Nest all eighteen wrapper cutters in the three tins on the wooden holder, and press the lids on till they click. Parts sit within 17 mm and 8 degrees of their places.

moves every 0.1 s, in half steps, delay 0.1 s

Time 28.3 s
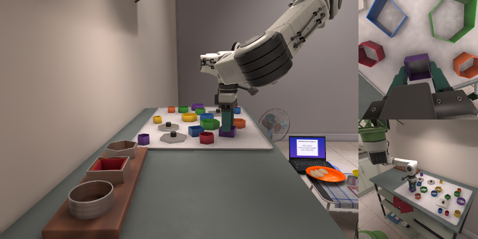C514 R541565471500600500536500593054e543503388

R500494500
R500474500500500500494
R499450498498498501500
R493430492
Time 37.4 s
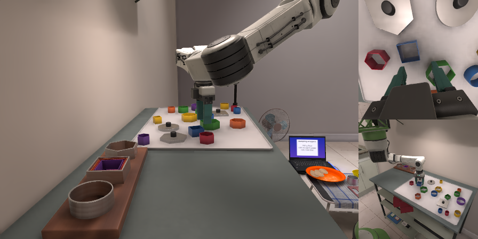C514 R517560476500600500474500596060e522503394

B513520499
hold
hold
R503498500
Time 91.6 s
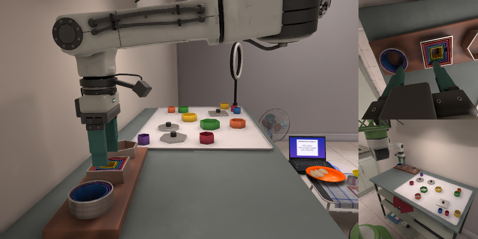C514 R461550378499600499502501600067e541483359

R524500609e488504508
R524500609
R524500609
R521500609
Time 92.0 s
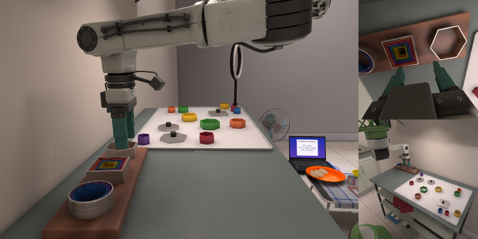C514 R466550402500600499502501600067e538485362

R521500609e467506523
R523500608
R524498609
R524498609
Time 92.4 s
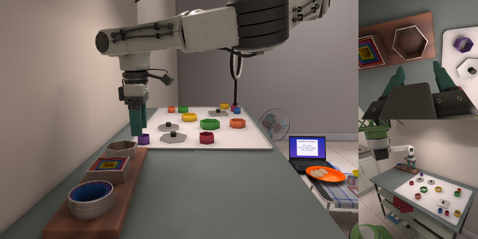C514 R471550425500600499502501600067e530487368

R524500609e453510544
R523500608e450506549
R523500608e450508555
R523500608e451512562
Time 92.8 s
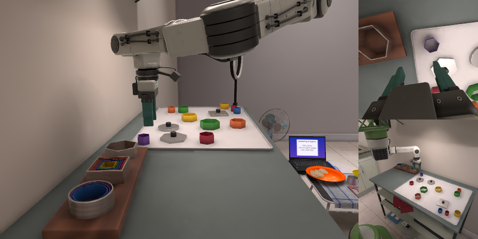C514 R476550448500600499502501600067e520489378

R523500611e450512568
R523500611e450510573
R524500609e453506576
R523498608
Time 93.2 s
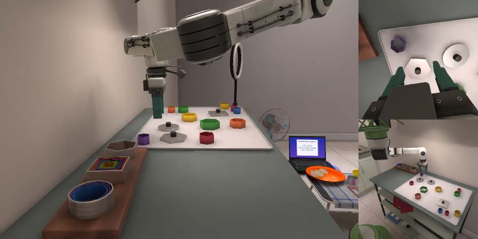C514 R481550471500600500502500600067e509491394

R523498608
R523500608
R524500609e468504594
R524500609e473498596
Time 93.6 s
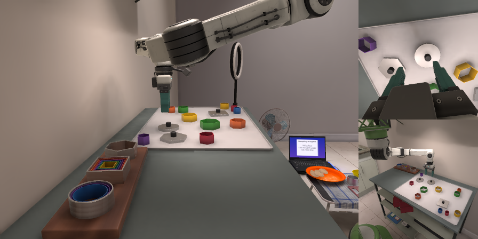C514 R486550495500600500502500600067e501492414

R523500608e478498599
R523500608e485500601
R523500608e490498604
R524498609e496496605
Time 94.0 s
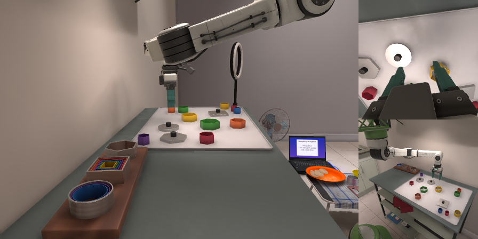C514 R491550518500600499502501600067e498492436

R523500608e503496604
R523500608e510494606
R523498608e516490606
R524500609e522486606
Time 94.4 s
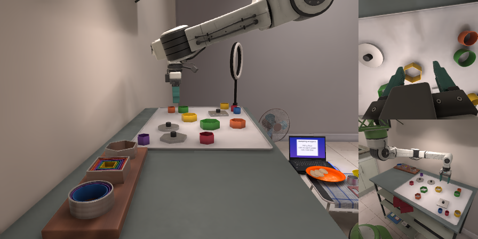C514 R496550541500600499502501600067e500490459

R523500611
R521502609
R519516598
R516532579
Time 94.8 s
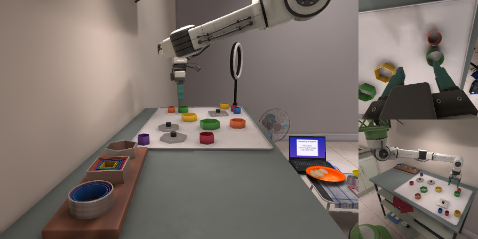C514 R501552564500600499502501600067e508488482

R512542553
R505542527
R499530508
R498514501
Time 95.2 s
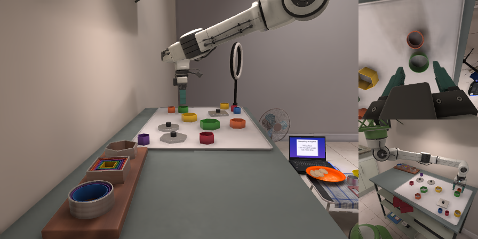C514 R502560571500600500502500600067e514491490

hold
hold
hold
R500512500
R500524500
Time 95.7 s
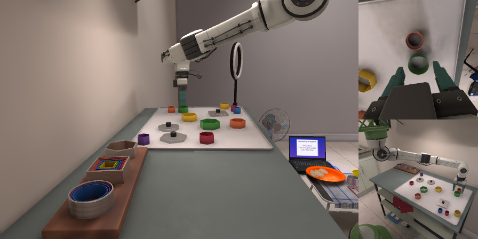C514 R502561571500600500502500600067e515492490

R500524500
R500516500
hold
hold
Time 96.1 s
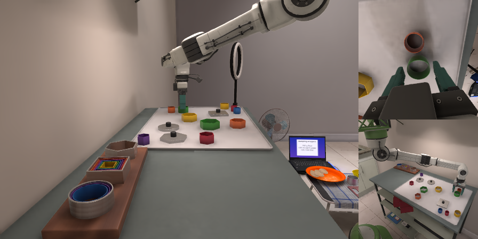C514 R502565571500600500502500600067e516493491

hold
R500500500500500500482
hold
hold
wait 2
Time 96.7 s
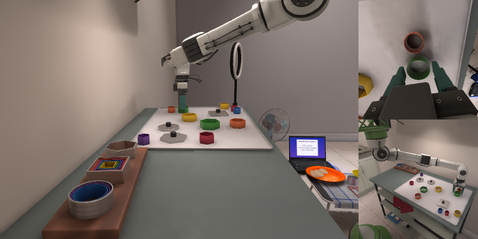C514 R502565571500600500502500600055e516493491

hold
R502494499
R502474499500500500494e490482495
R499448498
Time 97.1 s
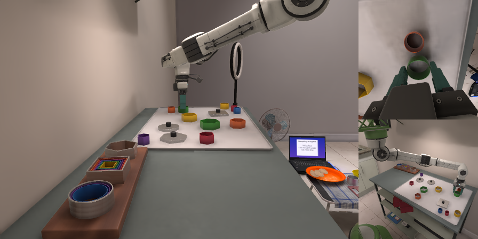C514 R502563571500600500502500600054e515492490

R497426487
R495420470
R487436440
R482462410e449492409
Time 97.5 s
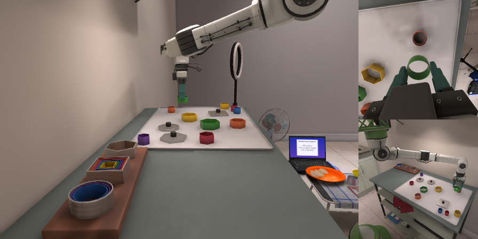C514 R501548565499600500502500600054e508487482

R477484392
R477494389
R477500387
R477502387e479512388
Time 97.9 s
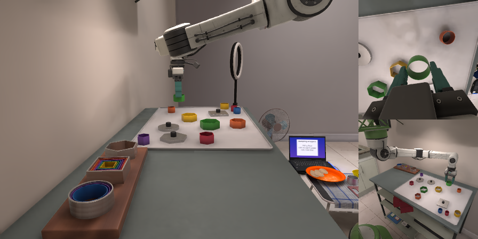C514 R496546542500600500502500600054e499489459

R476502388e486508390
R476500388e493506392
R476500388e498502392
R477500389
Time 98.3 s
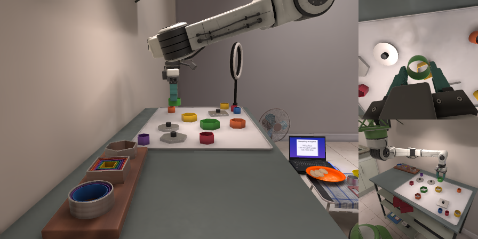C514 R491546518500600500502500600054e497490435

R477500389
R477500389
R477500389e524496397
R477498389
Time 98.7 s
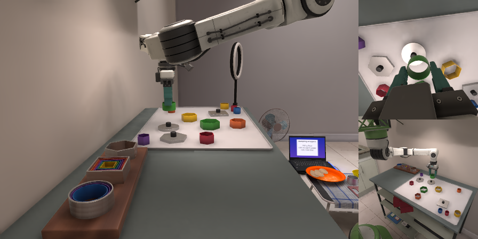C514 R486547494500600500502500600054e501491413

R476498388
R477500389
R477500389e542490412
R476498391e545486418
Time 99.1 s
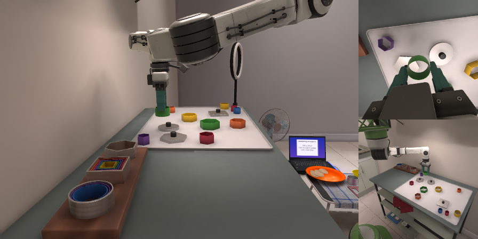C514 R481546470500600500502500600054e510490393

R474498389e549488422
R477500389500500500500e551490428
R477500389e552488433
R477498389
